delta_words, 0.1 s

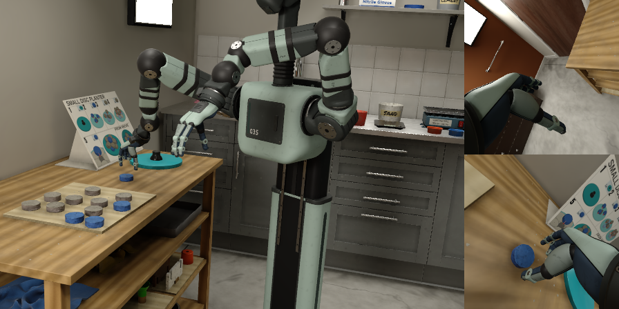R -358 492 1822, 1 100 1, -81 0 58, 44, tips 12 0 105, 12 78 106, 5 36 62, -9 34 55. L -84 271 1189, 0 100 0, 68 0 74, 81, tips 13 10 103, 18 -89 104, 3 -89 105, -11 -90 102. Base. Camera 549, 1 23 97, 100 -6 0

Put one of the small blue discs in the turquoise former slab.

R left 2 down 7 near 2 close 1t500500500i500500500m500500500r500500500 L right 0 tipaway 0 B500500500
